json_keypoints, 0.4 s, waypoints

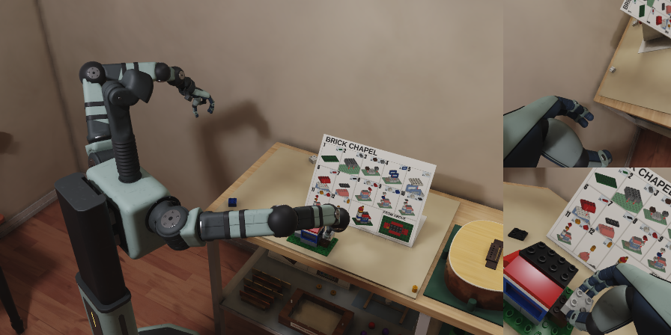R 595 -327 73, -10 28 -95, 95 32 -1, 26, tips 13 19 104, 19 58 105, 4 57 105, -8 36 47. L 513 271 332, 0 0 -100, -100 8 0, 45, tips 13 -10 104, 20 -68 105, 5 -68 105, -8 -34 56. Base. Camera -476 -1221 1335, 52 63 -58, 76 -64 -2
{"right": {"points": [607.0, -360.9, 187.6, 573.1, -334.0, 73.4, 616.4, -319.7, 73.0], "thumb": [13.5, 19.3, 104.2], "index": [18.9, 57.7, 105.4], "middle": [4.0, 57.3, 105.1], "ring": [-8.4, 35.6, 46.8]}, "left": {"points": [513.3, 270.3, 451.7, 480.9, 273.3, 331.7, 545.6, 268.2, 331.6], "thumb": [12.6, -10.5, 104.0], "index": [19.8, -68.0, 105.2], "middle": [5.3, -67.9, 104.9], "ring": [-8.4, -33.8, 55.5]}, "base": [0.0, 0.0, 0.000]}

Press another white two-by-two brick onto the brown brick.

{"right": {"points": [605.5, -357.4, 183.4, 578.4, -328.0, 69.2, 607.6, -317.5, 69.2], "thumb": [15.4, 48.2, 93.9], "index": [18.4, 42.5, 101.0], "middle": [4.1, 42.9, 99.1], "ring": [-8.4, 35.2, 47.5]}, "left": {"points": [513.0, 271.0, 451.7, 480.6, 273.9, 331.8, 545.2, 268.8, 331.7], "thumb": [12.5, -10.0, 104.1], "index": [19.8, -68.7, 105.0], "middle": [5.2, -67.8, 104.8], "ring": [-8.5, -34.6, 54.1]}, "base": [0.1, 0.0, -0.001]}
